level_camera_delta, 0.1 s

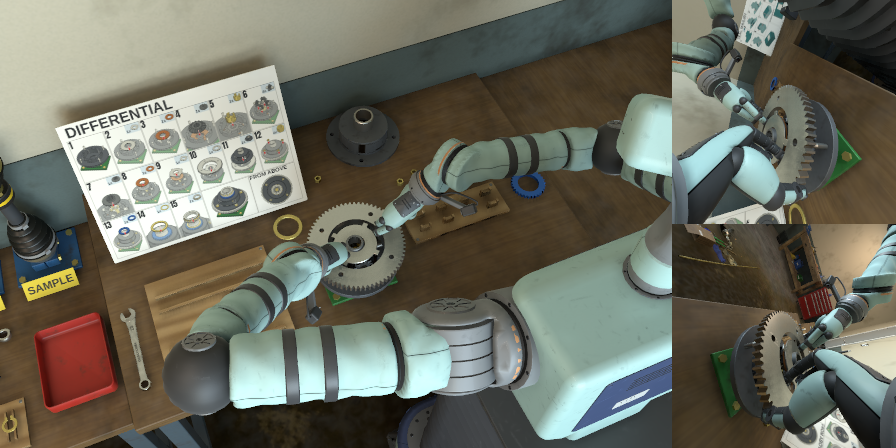R 82 1067 651, -24 93 28, -80 -2 -60, 19, tips 13 16 104, 14 60 105, 5 37 53. L -34 1069 567, -22 93 30, -80 0 -59, 20, tips 13 -16 104, 13 -59 105, 6 -37 53. Base. Camera 1180, -1 85 52, 100 1 0

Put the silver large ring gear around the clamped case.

R500501499500500500485t506544478i507459477m500500500 L501502500500499500485t507455477i508540478m500500500 B500500500
